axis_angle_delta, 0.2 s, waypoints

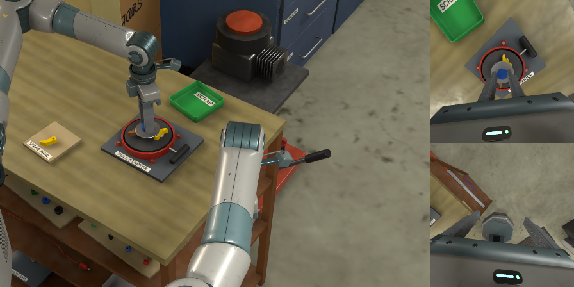R 602 12 262, 0 0 -100, 0 -100 0, 128. L 438 543 78, -1 0 -100, 25 -97 0, 31. Base. Camera 436 -829 1382, 10 70 -71, 99 -13 1

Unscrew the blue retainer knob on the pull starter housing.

right position: 0.0 0.0 0.0
left position: 0.1 -0.1 0.0; rotation: 0.00 0.00 1.00 36.0; gripper: 1.9
base: 0.0 0.0 0.0
